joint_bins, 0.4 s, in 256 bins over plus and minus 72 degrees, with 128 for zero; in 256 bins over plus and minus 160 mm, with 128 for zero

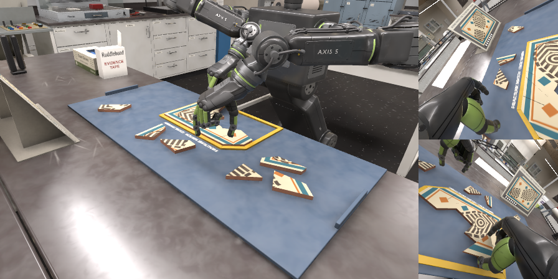R joints 110 9 -104 128 66 -95 128, 361 12 62, 8 -1 -100, 99 -13 8, 34, tips 15 14 124, 14 80 125, 7 45 64, -10 42 57, -22 41 52. L joints 106 52 -105 92 101 -50 -3, 561 218 86, 1 0 -100, -76 64 0, 42, tips 15 -8 124, 16 -86 126, 6 -43 74, -10 -40 66, -22 -39 60. Torso joints 402. Base. Camera 951 663 399, -56 -66 -49, -77 63 2

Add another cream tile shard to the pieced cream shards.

124 119 127 127 126 125 136 49 128 128 128 128 128 128 128 128 128 128 128 128 128 128 128 128 128 128 128 128 128 128 111 128 128 128 128 128 128 128 128 128 128 128 128 128 128 128 128 128 128 128
